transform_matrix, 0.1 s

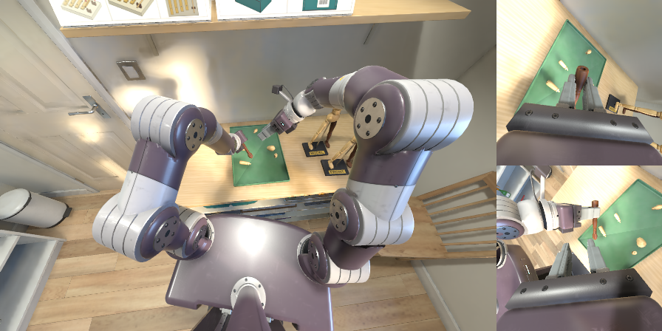R 434 15 339, -2 61 -79, 92 -29 -25, 32. L 490 126 216, 71 -5 -70, 44 -76 49, 18. Base. Camera 10 11 801, 51 8 -85, 15 -99 0
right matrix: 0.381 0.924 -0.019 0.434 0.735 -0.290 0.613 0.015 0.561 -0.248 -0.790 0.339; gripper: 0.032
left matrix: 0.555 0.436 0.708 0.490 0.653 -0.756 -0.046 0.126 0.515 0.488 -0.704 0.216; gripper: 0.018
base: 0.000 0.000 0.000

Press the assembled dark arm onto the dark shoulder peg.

right matrix: 0.381 0.924 -0.019 0.434 0.734 -0.290 0.613 0.016 0.562 -0.248 -0.790 0.339
left matrix: 0.555 0.436 0.708 0.490 0.653 -0.756 -0.046 0.126 0.515 0.488 -0.705 0.216; gripper: 0.000
